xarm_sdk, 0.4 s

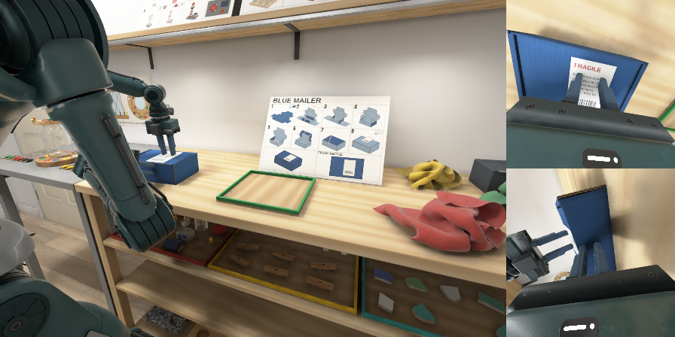R 420 1 57, 93 0 -38, -38 1 -93, 14. L 532 5 88, 11 0 -99, -1 -100 0, 30. Base. Camera -182 -588 321, 89 32 -34, 33 -94 -3
right.set_servo_cartesian([420.0, 1.1, 57.2, -112.1, 0.8, -90.2])
right.set_gripper_position(106)
left.set_servo_cartesian([532.1, 4.6, 87.5, 180.0, -6.1, -0.6])
left.set_gripper_position(234)
base.move(0.0, 0.0, 0.0)

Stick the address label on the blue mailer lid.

right.set_servo_cartesian([422.3, 0.6, 57.3, -112.1, 0.8, -90.2])
right.set_gripper_position(108)
left.set_servo_cartesian([493.7, 4.2, 80.0, 180.0, -4.9, -0.7])
base.move(-0.1, -0.2, 0.0)
